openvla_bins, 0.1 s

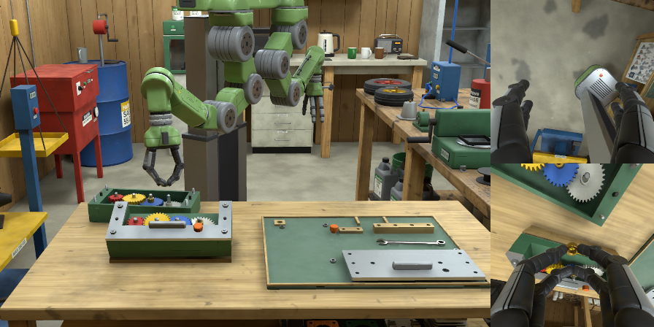R -211 47 1420, 6 99 15, 94 -10 32, 13, tips 18 -14 146, 18 15 146, -18 6 143, -18 -6 143. L 292 -205 2313, 0 95 31, 17 31 -94, 126, tips 18 74 147, 18 -74 147, -18 -74 147, -18 74 147. Base. Camera 1498, 0 -95 -31

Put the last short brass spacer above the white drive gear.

125 131 147 128 133 130 0 128 128 128 128 128 128 128 128 128 128 128 128 128 128 128 128 128 128 255 128 128 128 128 128 128 128 128 128 128 128 128 128 128 128
